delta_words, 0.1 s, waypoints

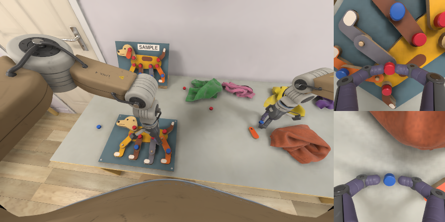R 535 555 322, 0 100 0, -61 0 -79, 30, tips 0 -24 130, 0 23 130. L -66 513 216, 0 100 0, -64 -1 76, 15, tips 0 16 129, 0 -15 130. Base. Head 0 53. Camera 553, 0 80 59, 100 0 0

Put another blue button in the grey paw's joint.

R right 1 down 1 tipaway 0 close 20t500510500i500490500 L down 2 away 1 ccw 1 close 14t500488493i500521487 B500500501 E501500
